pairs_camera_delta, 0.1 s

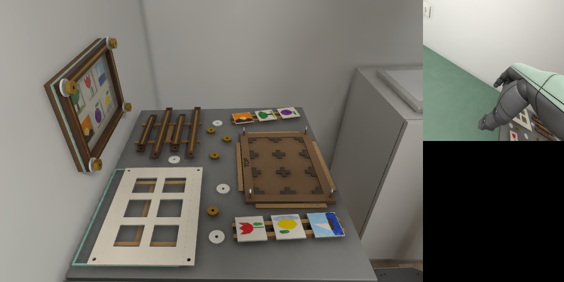R 186 104 139, -20 85 48, -98 -17 -10, 64, tips 20 -3 149, 20 109 152, 8 53 90, -13 48 80. Base. Camera 1306, -4 -81 -58

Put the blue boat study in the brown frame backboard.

position x=+3 y=-20 z=+27 rotation rx=-3.3 ry=-3.8 rz=+7.1 grip=-9 thumb thumb_x=+0 thumb_y=+10 thumb_z=+0 index index_x=+0 index_y=-1 index_z=-2 middle middle_x=+0 middle_y=+0 middle_z=+1 ring ring_x=+0 ring_y=+0 ring_z=+1 | base forward=+0 left=+0 turn_left=+0.0
